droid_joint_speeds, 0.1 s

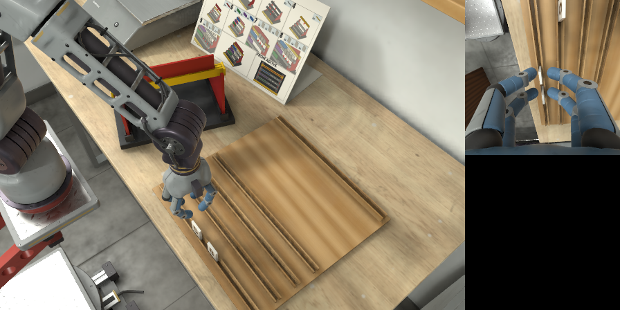R joints 53 13 124 0 43 -47, 532 -332 119, 0 0 -100, 99 -10 0, 14, tips 19 -15 146, 18 15 146, -18 15 147, -18 -15 146. Torso joints 413. Base. Camera 332 -745 900, 36 47 -80, 79 -61 0

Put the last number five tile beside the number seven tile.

[0.14, 0.30, -0.06, 0.03, -0.21, -0.34, 0.88, 0.000, 0.000, 0.000, 0.000, 0.000, 0.000, 0.000, 0.000, 0.000, 0.000, 0.000, 0.000, 0.000, 0.000, 0.000, 0.00]
